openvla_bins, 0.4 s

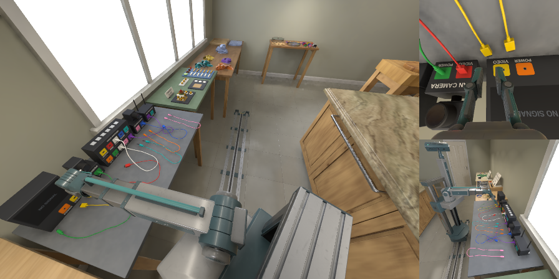R -665 273 733, -47 48 74, -30 70 -65, 23. Base. Camera 805, 0 -69 -73

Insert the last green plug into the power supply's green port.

119 182 82 128 135 135 60 128 128 128
